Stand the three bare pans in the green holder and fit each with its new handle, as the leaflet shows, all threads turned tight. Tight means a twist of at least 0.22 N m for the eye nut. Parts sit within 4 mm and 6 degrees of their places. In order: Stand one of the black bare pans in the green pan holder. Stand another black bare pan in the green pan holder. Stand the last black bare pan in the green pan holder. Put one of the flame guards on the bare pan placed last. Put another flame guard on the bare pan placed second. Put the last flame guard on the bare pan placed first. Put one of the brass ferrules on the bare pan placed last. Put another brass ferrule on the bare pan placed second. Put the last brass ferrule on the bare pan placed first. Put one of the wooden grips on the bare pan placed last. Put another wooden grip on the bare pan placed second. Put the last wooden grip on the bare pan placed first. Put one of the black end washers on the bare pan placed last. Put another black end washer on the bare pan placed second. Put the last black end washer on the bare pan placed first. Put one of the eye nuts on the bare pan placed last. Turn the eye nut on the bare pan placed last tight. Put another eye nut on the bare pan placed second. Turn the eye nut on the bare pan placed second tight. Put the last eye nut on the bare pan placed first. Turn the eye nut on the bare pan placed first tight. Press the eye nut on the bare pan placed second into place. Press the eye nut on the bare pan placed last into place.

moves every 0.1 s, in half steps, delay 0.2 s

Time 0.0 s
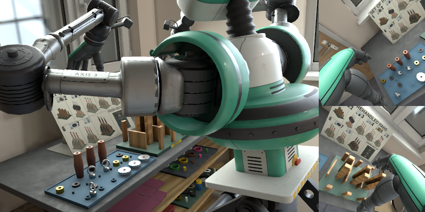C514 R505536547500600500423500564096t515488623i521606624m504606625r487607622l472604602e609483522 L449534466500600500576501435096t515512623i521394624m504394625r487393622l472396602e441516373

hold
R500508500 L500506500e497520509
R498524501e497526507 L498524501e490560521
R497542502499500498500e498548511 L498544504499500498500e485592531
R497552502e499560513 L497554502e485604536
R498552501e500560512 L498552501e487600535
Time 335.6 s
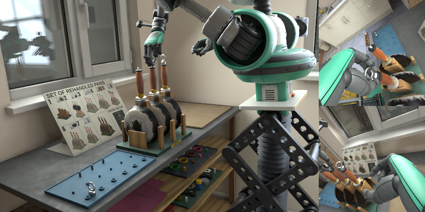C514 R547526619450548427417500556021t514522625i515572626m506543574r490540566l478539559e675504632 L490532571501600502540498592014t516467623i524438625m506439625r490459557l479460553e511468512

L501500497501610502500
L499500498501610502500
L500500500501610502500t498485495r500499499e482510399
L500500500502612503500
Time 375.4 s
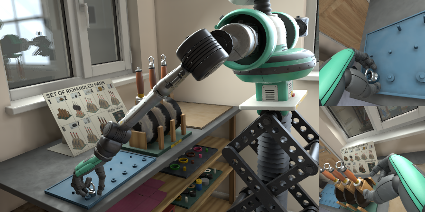C514 R547526619450548427417499556021t514522625i515572626m506543574r490540566l478539559e675504632 L441617454500600500600500491030t515475624i524431626m506430625r490460566l479461559e525515424

Lt500496500i500506500m500505500
Lt500496500i500506500m500505500
Lt500495500i500506500m500499500
Lt500499500i499503500m500501500
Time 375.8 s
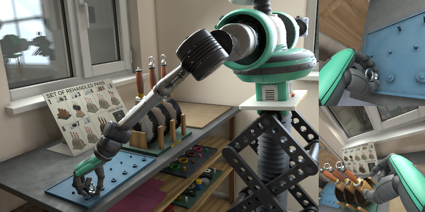C514 R547526619450548427417499556021t514522625i515572626m506543574r490540566l478539559e675504632 L441616454500600500600500491019t515471625i524439626m506436625r490460566l479461559e525515424

Lt500491497i499504498m500505498r500500499
Lt501482494i498508496m499509497r500500497l500500498
Lt502477491i498512495m499510495
Lt502483494i498511496m499508497r500500497l501500497
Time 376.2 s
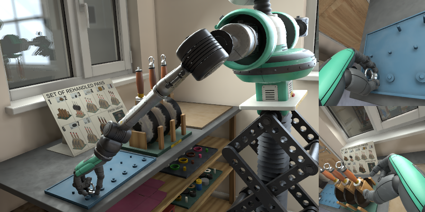C514 R547526619450548427417500556021t514522625i515572626m506543574r490540566l478539559e675504632 L441616454500600500600500491015t515469624i524441626m507437625r490460566l479461559e525515424

Lt502482494i497512496m500509497r500500497
Lt502481493m500510496r500500497l501499498
Lr500500497l500500498
Lr500500497l500500498
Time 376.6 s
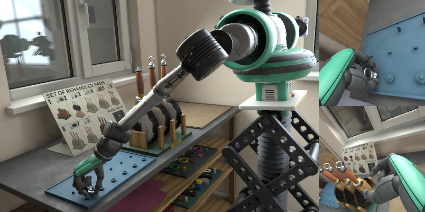C514 R547526619450548427417500556021t514522625i515572626m506543574r490540566l478539559e675504632 L441616454500600500600500491012t515466624i524441625m506438625r491460562l479461556e525515424

L501498497
L502486499i498513495r499499498l500499498
L504468502
L508444519500504500500
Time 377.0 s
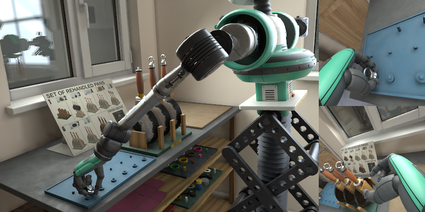C514 R547526619450548427417500556021t514522625i515572626m506543574r490540566l478539559e675504632 L441616454500600500600500491012t515466624i524441626m506438625r491460559l479461553e525515424

L512428537500506500500t502484495i497510496m500508497r500499499l500499499
L520422556500506500500t502487496i497509497m500507497
L523422568500506500500t503484495m500508497r500499499l500499499
L524424573500508500500t503481493i497511496m499509496r500499499
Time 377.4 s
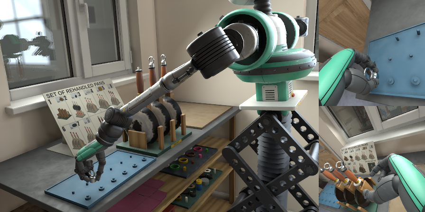C514 R547526619450548427417499556021t514522625i515572626m506543574r490540566l478539559e675504632 L443604459499600499599500489012t515467624i524442625m506438625r490459557l478459552e531514421

L525424575500508500500
L525426575501508497500i498512495r500498499
L525426575501506497500i498512495
L526426576502506499500
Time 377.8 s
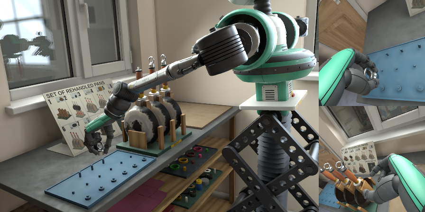C514 R547526619450548427417500556021t514522625i515572626m506543574r490540566l478539559e675504632 L448588474499600499599501484012t515467624i524441625m505439625r490458556l478458551e536513419

L526424576500508500500
L525426575500508500500
L525426575500508500500
L525426575501506497500
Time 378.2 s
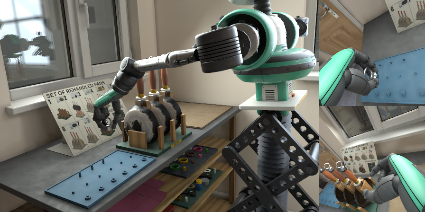C514 R547526619450548427417499556021t514522625i515572626m506543574r490540566l478539559e675504632 L454572489499600499598501479012t515467624i524441625m505439624r490457556l478458551e534512419

L525426575501506497500
L525426575500508500500
L525426572500508500500
L526424574500506500500t502484494i498510496m501507497
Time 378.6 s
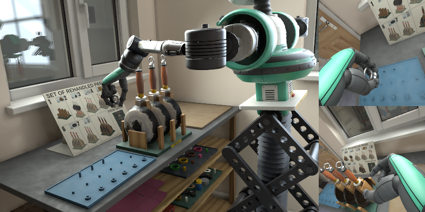C514 R547526619450548427417499556021t514522625i515572626m506543574r490540566l478539559e675504632 L460557505500600499597500474012t515467624i524441625m505439624r490457556l478458551e527511423

L526426574500506500500t502482494i498511496m501508497
L526426576500508500500t502481493i497512496
Re502500499 L526430576501508497500e445472555
L527432578501506497500t501487496i498509497m500505498e448464560
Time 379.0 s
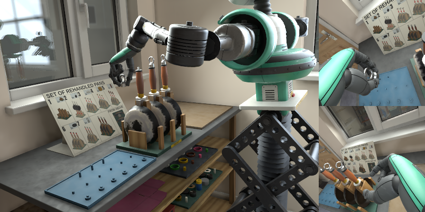C514 R547526619450548427417499556021t514522625i515572626m506543574r490540566l478539559e675504632 L465541520499600499595501470012t515467624i524442625m506438625r490457556l478458551e517509431

L526438581500506500500
L530452586500506500500
L531468585500506500500t502487496
L525488572
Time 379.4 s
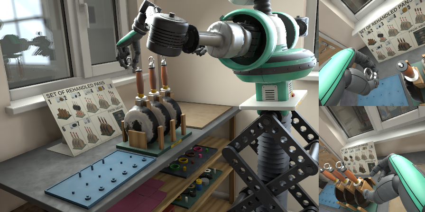C514 R547526619450548427417499556021t514522625i515572626m506543574r490540566l478539559e675504632 L471528537500600499594500465013t515467624i524441625m506438625r490457556l478458551e506502443

L519504555500504500500
L510512530
L505510511
L503506501
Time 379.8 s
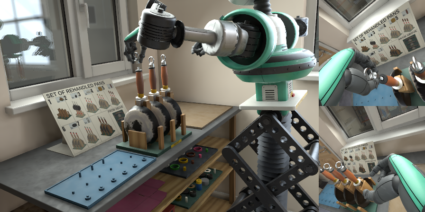C514 R547526619450548427417500556021t514522625i515572626m506543574r490540566l478539559e675504632 L477526551500600499593500462013t515467624i524442625m506438625r490457556l478458551e499498457

hold
hold
hold
hold
L499500498
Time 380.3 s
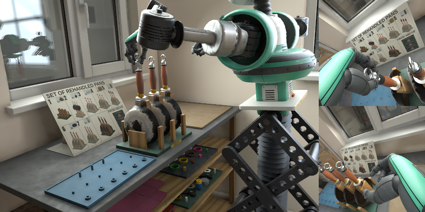C514 R547526619450548427417499556021t514522625i515572626m506543574r490540566l478539559e675504632 L477527551500600499592500462013t515467624i524442625m506438625r490457556l478458551e498498458

L501502497503500501500
L501506497
L502508496
L501510497502500499500
L501510497
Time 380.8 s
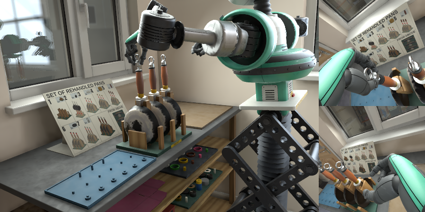C514 R547526619450548427417499556021t514522625i515572626m506543574r490540566l478539559e675504632 L477528551500600500592501462013t515467624i524442625m506438625r490457556l478458551e499499457

L501510497
L500510500
L500508500
hold
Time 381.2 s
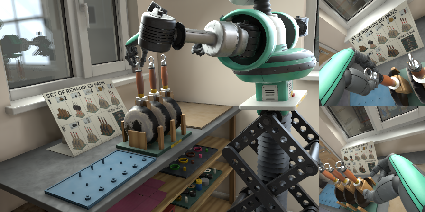C514 R547526619450548427417500556021t514522625i515572626m506543574r490540566l478539559e675504632 L477530550500600501592500462013t515467624i524442625m506438625r490457556l478458551e499500456

L500502500
Lt503487496
hold
L500500500500506500500t503483495i497510496m499507498
L500502500500542500500t503482494i497511496m499507497
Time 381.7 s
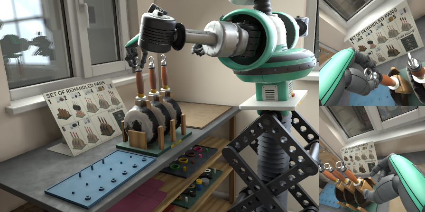C514 R547526619450548427417499556021t514522625i515572626m506543574r490540566l478539559e675504632 L477531550500600501592501462013t515467624i524442625m506438625r490457556l478458551e499500456

L500502500500582500500t503484495i498510496m500506498e522514450
L501500497500602500500t502487496i498509497m501504499
L501500497503606501500t501485495i498510496
L497502499503606501500t500483494i498511496m500505498
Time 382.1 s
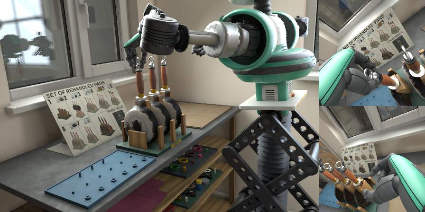C514 R547526619450547427417500556021t514522625i515572626m506543574r490540566l478539559e675504632 L477531551500600500578500437012t517468624i524442625m506440624r490457556l478458551e501502451

L498502501503606501500t500482494
L499500503502608499500
L500500500502608499500t500482494e472502549
L500500500502608499500
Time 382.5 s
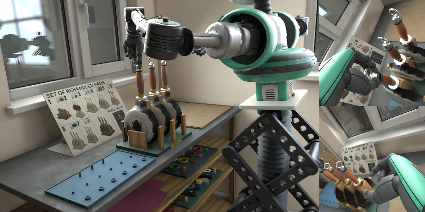C514 R547526619450548427417499556021t514522625i515572626m506543574r490540566l478539559e675504632 L477532550500600501513501401012t517468624i524442625m506439624r490457556l478458551e502505448

L500500500500608500500
L499500503500608500500
L501500502500608500500t499487496i498508497m500504499e473494601
L501500502500608500500t500495499i499503499m500501500
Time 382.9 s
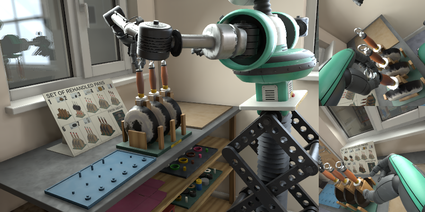C514 R547526619450548427417499556021t514522625i515572626m506543574r490540566l478539559e675504632 L477532550500600501440501420012t517467624i524442625m506439624r490457556l478458551e496506461

L501500502500600500500t500501500i500499500m500499500
L501500502498564501500t500501500i500499500m500499500
L500500500498518501500t499502500i500498500m500498500e499492517
L501500497497462499500t499502500i500498500m500498500
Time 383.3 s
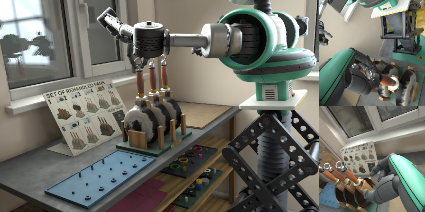C514 R547526619450548427417499556021t514522625i515572626m506543574r490540566l478539559e675504632 L477532551501600502401501483014t517469624i524440625m506439625r490457556l478458551e492505481

L501500497497420499500t499505500i500494500m500495500r500501501l500501501
L501498497500398500500t499504500i500494500m500495500r500501502e514504405
L501498497500392500500t499502500m500497500r500502506l501502505
L501498497502392499500i499498500r500501504l501501504
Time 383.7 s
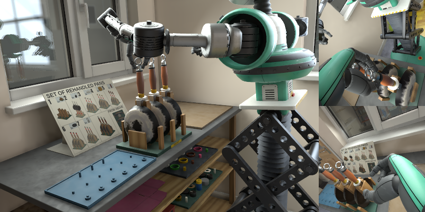C514 R547526619450547427417500556021t514522625i515572626m506543574r490540566l478539559e675504632 L477532551500600500406500466021t517472624i524437625m506435625r490457556l478459551e493505477

L500498500502394499500t499500500r500501506l501502504
L500498500502394499500r500501505l501501503e535492422
L500498500500392500500r500502503
L502498499500392500500r500500502
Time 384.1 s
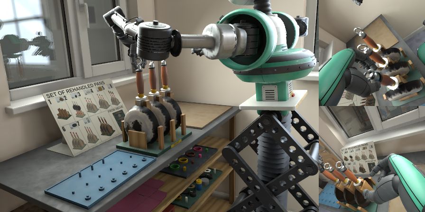C514 R547526619450548427417499556021t514522625i515572626m506543574r490540566l478539559e675504632 L477532550500600500456500410027t516474624i524433625m506432625r490459562l479461556e498506457

L503498501502394499500l500500501
L501498502503394501500
L499498503500394500500
L499498503498394501500l500499501e482476538
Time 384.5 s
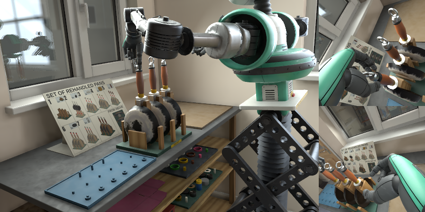C514 R547526619450548427417499556021t514522625i515572626m506543574r490540566l478539559e675504632 L477532550501600500531500405027t515474624i523433625m506432625r490460566l479462558e503504447

L499498503498394501500
L501498502498392501500
L500498500498392501500e470466589
L500498500498394501500
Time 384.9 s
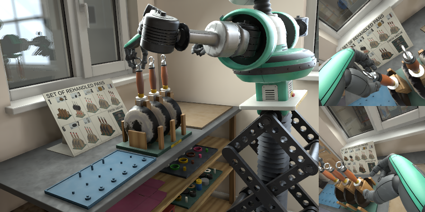C514 R547526619450548427417499556021t514522625i515572626m506543574r490540566l478539559e675504632 L477532551501600502588500452027t515474624i523433625m506432625r490459566l479461559e500500453

L501498502497394499500e487446597
L501500502496394498500e503422596
L500496500496394501500t500497500i500503500m500502501e518408591
L500496500496394501500i500501499m501500500e528414587
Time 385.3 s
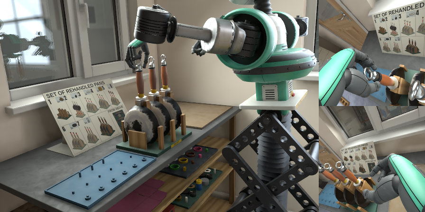C514 R547526619450548427417500556021t514522625i515572626m506543574r490540566l478539559e675504632 L478532551501600503596499527027t515474624i523433625m506432625r490459566l479461560e495493471

L500496500497400499500t500491498i500504499m500503499r500500499l500500499e532428579
L500496500500436500500t500499500i500501500m500501500r500501500l500501500e524456549
L500496500500476500500t500494498i500503499m500504499r500500499l500500499
Lt501489497i499506499m500506498r500500497l501500497
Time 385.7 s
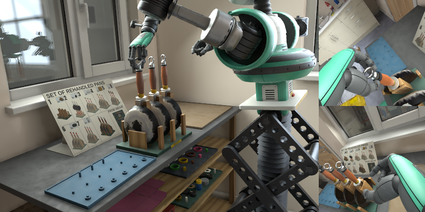C514 R547526619450548427417499556021t514522625i515572626m506543574r490540566l478539559e675504632 L477532551500600501551499586021t515470624i524435625m506433625r490459566l479461559e501476489

Lt501490497
Lt501493498i499504499m500504499r500500497
Lt501492498i499505499m500505499r500500497l500500498
Lt501491497l500500498
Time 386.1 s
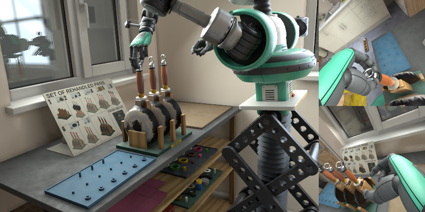C514 R547526619450548427417500556021t514522625i515572626m506543574r490540566l478539559e675504632 L477532551500600501542499591015t515466623i523437625m506436624r490460563l479461557e502474491

Lt501489497i499506498m500506498r500500497l500499498
Lt501488497i499507498r500500497l501499498
Ll500499498
L500500500500506500500t501487496m499506498r499499498l500499498
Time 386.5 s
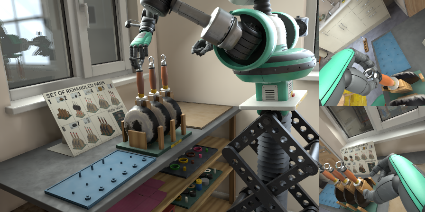C514 R547526619450548427417500556021t514522625i515572626m506543574r490540566l478539559e675504632 L477532551500600501542500591014t515466623i523438625m506437625r491460560l479461554e502474491

L500500500500542500500m499507498e512478475
L500500500500582500500i499507498l500499499
L501500497500602500500t500485495i499509497m500508497r500499499e510488424
L501500497501604502500t500483494l500499499
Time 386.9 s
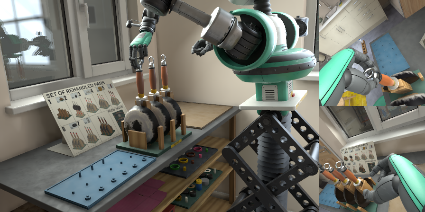C514 R547526619450548427417500556021t514522625i515572626m506543574r490540566l478539559e675504632 L477532551500600501553499585013t516466624i523438625m506438625r490459557l479459552e503472489

L501500497501604502500r500499499
L500500500500606500500t499484494r500498499
L500500500500606500500
L500500500503606501500
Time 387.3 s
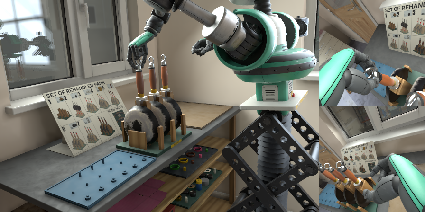C514 R547526619450547427417499556021t514522625i515572626m506543574r490540566l478539559e675504632 L477532551500600500596500527012t517466624i524438625m505438625r490458556l478458551e504473472

L500500500503606501500
L499502498503606501500e516558430
L499502498502604499500
L499500498502600499500
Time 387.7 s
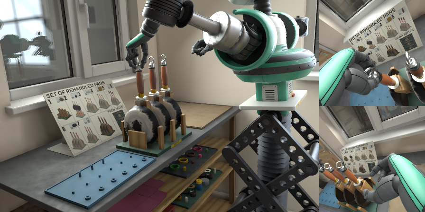C514 R547526619450548427417499556021t514522625i515572626m506543574r490540566l478539559e675504632 L478532551500600500588500452012t517466623i524439625m505438625r490457556l478458551e505485453

L497500499502600499500
L497500499502600499500
L497500499502602499500e479504530
L498500501502604499500t498484495
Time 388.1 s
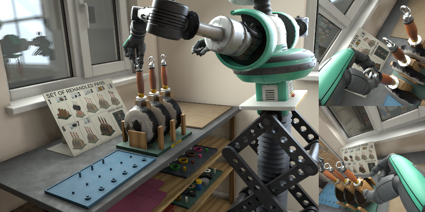C514 R547526619450548427417499556021t514522625i515572626m506543574r490540566l478539559e675504632 L478532550499600500532500405012t517466623i524439625m505438625r490457556l478458551e506493446

L499500503500606500500
L501500502499606498500e463498579
L501500502499606498500
L501500502499606498500t498486495i499507498m500507497e471492598
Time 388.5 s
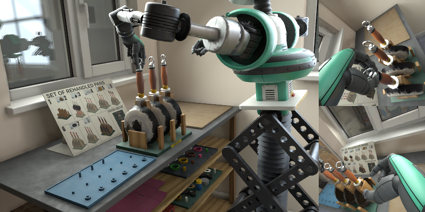C514 R547526619450548427417499556021t514522625i515572626m506543574r490540566l478539559e675504632 L477532550498600501459500409012t516466624i524439625m505438625r490457556l478458551e501494455

L501500502499608498500t499494498i499503499m500503499
L501500502497604499500t500501500i500499500m500499500
L501500502497572499500e493496569
Lt500501500i500498500m500498500
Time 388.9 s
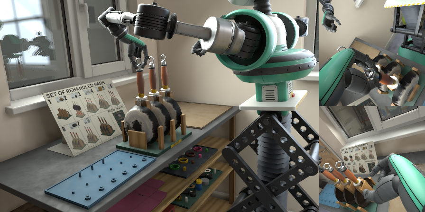C514 R547527619450548427417500556021t514522625i515572626m506543574r490540566l478539559e675505632 L477532550499600502407499463013t515466624i524439625m505438625r490457556l478458551e495493473

L501498497497472499500t500502500i500498500m500498500
L501500497499426498500t500504500i500496500m500496500
L501498497499400498500i500498500e514502412
L501498497501394497500m500499500
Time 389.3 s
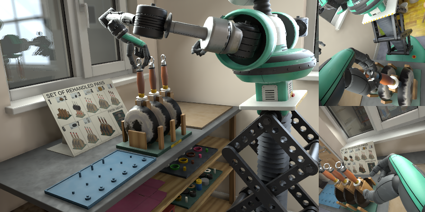C514 R547526619450547427417500556021t514522625i515572626m506543574r490540566l478539559e675504632 L477532551499600501401499485018t516469624i524436625m505435625r490457556l478458551e494493480

L502498499502394499500t500502500r500502504l500502504e531500404
L503498501502394499500t499502500i500499500m501500500r500501503l500501503
L503498501502392499500r500502506l501502505
L500498500502392499500r500501504l500500503e536500434
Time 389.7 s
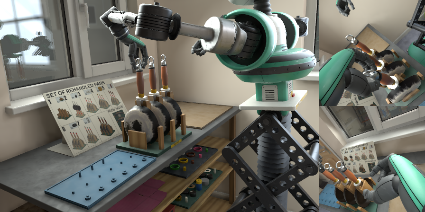C514 R547526619450548427417500556021t514522625i515572626m506543574r490540566l478539559e675504632 L477532550499600500436499423024t516472624i524434625m505433625r490457557l478459552e498493461

L500498500502396499500t500501500r500500504l500500503
L501498502502398499500r500500502l500500502
L502500503502398499500r500500502
L501498502500398500500r500500502l500500501e506470506
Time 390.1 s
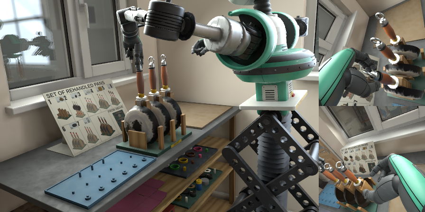C514 R547526619450548427417499556021t514522625i515572626m506543574r490540566l478539559e675504632 L477532550499600500507500400026t515474624i524433625m506433625r490459563l478460557e505493448

L501498502500398500500r500500502l500500501
L501498502498396501500r500501501
L500498500498392501500r500501501e487438568
L498498501498392501500l501501501
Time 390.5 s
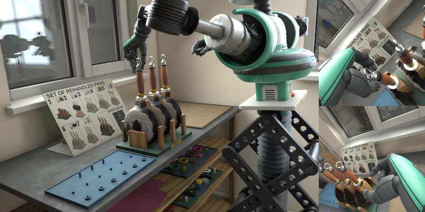C514 R547526619450548427417499556021t514522625i515572626m506543574r490540566l478539559e675504632 L477532550500600501571500430026t515474624i524433625m506433625r490459565l478460558e506488448

L498498501498392501500e491438596
L501498502498394501500
L500498500498394501500e495460603
L500498500499394498500i500499500
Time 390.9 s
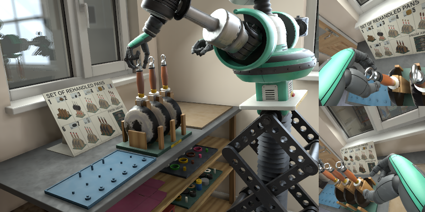C514 R547526619450548427417499556021t514522625i515572626m506543574r490540566l478539559e675504632 L477532551500600501600500499026t515474624i524433625m506433625r490460566l479461559e504476464

L500498500499392498500t500496500i500503500m500504500
L500500500497394499500e501494590
L501500502497420499500m500503500
L501498502498462501500t500496499m500502499r500500499e506494532
